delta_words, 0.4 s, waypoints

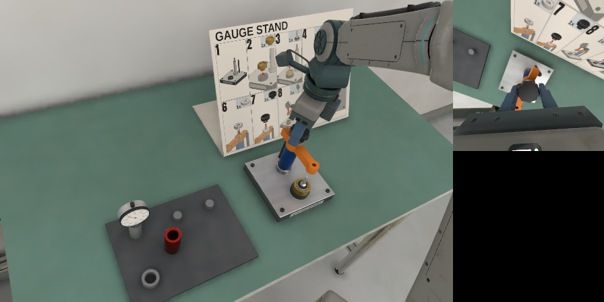R 234 521 499, 0 100 1, 54 -1 84, 43. Base. Camera 1537, 11 77 63, 99 -15 0

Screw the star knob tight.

R left 1 near 1 cw 11 close 11 B500500500
